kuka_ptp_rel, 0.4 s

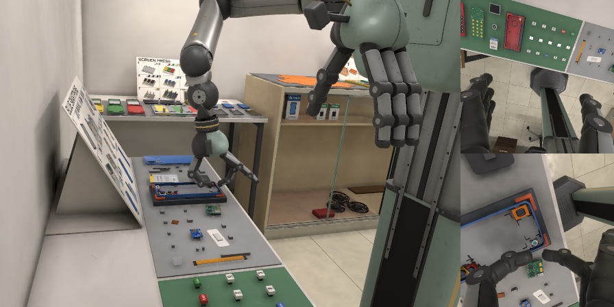R joints 83 56 -119 113 -58 -4 -12, 368 -259 902, -16 14 -98, -89 40 21, 12, tips 0 -16 129, 23 98 133, 0 14 131, -23 102 129. L joints 138 40 -126 131 -65 25 -95, 409 197 1191, 0 0 -100, 0 -100 0, 126, tips 0 76 145, 23 -74 147, 0 -74 147, -23 -74 147. Torso joints 879. Base. Camera 769 556 1282, -45 -84 -30, -89 44 9

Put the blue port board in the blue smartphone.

R: PTP_REL {A1 0.25, A2 -12.41, A3 2.75, A4 -3.62, A5 -3.17, A6 -3.03, A7 4.20}
R: GRIP(24.2)
R: SET_thumb({thumb_x 0.0, thumb_y -2.1, thumb_z 0.0})
R: SET_index({index_x 0.0, index_y -1.0, index_z 0.8})
R: SET_middle({middle_x 0.0, middle_y 2.2, middle_z 0.0})
L: PTP_REL {A1 -0.03, A2 -0.03, A3 -0.02, A4 -0.07, A5 0.00, A6 0.01, A7 -0.05}
